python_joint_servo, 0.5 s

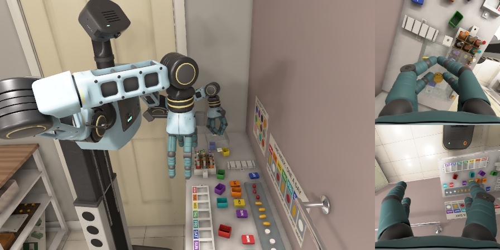R joints -2 122 23 118 -53 91 126, 364 -304 456, 0 0 -100, 0 100 0, 112, tips 19 -66 131, 19 66 131, -19 66 131, -19 -66 131. L joints 1 36 8 111 50 -103 41, 423 342 166, 14 -20 -97, -85 -52 -2, 0, tips 18 5 131, 19 -7 131, -19 -14 131, -19 18 131. Torso joints 864. Base. Camera 471 -841 831, -15 87 -46, 99 14 -5
right.servo_j([-0.041, 2.125, 0.406, 2.061, -0.921, 1.587, 2.196])
right.gripper.move(0.112)
right.move_thumb(0.019, -0.066, 0.131)
right.move_index(0.019, 0.066, 0.131)
right.move_middle(-0.019, 0.066, 0.131)
right.move_ring(-0.019, -0.066, 0.131)
left.servo_j([0.010, 0.629, 0.148, 1.943, 0.868, -1.792, 0.713])
left.gripper.move(0.000)
left.move_thumb(0.018, 0.005, 0.131)
left.move_index(0.019, -0.007, 0.131)
left.move_middle(-0.019, -0.014, 0.131)
left.move_ring(-0.019, 0.018, 0.131)
torso.move(0.864)
base.move(0.000, 0.000, 0.000)

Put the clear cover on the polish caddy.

right.servo_j([-0.043, 2.127, 0.408, 2.059, -0.920, 1.586, 2.195])
left.servo_j([-0.222, 0.633, -0.007, 2.203, 0.810, -1.654, 0.905])
left.move_thumb(0.018, 0.003, 0.130)
left.move_index(0.019, -0.003, 0.129)
left.move_middle(-0.019, -0.010, 0.129)
left.move_ring(-0.019, 0.013, 0.129)
